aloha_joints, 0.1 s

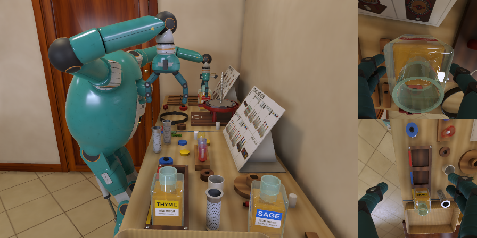R joints 105 118 -67 118 117 -103 28, 307 -426 324, 1 0 -100, 100 1 1, 102, tips 0 -60 145, 12 59 147, -12 59 147. L joints 84 87 -79 78 -78 78 -75, 497 498 117, 0 -1 -100, 10 -100 1, 108, tips 0 63 145, 12 -62 147, -12 -62 147. Torso joints 458. Base. Camera 378 -1243 544, -4 94 -34, 100 4 0
[1.469, 1.518, -1.372, 1.364, -1.363, 1.367, -1.312, 0.86, 0.000, 0.063, 0.145, 0.012, -0.062, 0.147, -0.012, -0.062, 0.147, 1.837, 2.054, -1.172, 2.067, 2.045, -1.805, 0.494, 0.81, 0.000, -0.060, 0.145, 0.012, 0.059, 0.147, -0.012, 0.059, 0.147, 0.458, 0.000, 0.000, 0.000]

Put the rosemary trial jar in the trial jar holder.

[1.467, 1.523, -1.372, 1.373, -1.367, 1.358, -1.307, 0.86, 0.000, 0.063, 0.145, 0.012, -0.062, 0.147, -0.012, -0.062, 0.147, 1.838, 2.054, -1.172, 2.067, 2.045, -1.805, 0.494, 0.81, 0.000, -0.060, 0.145, 0.012, 0.059, 0.147, -0.012, 0.059, 0.147, 0.458, 0.000, 0.000, 0.000]
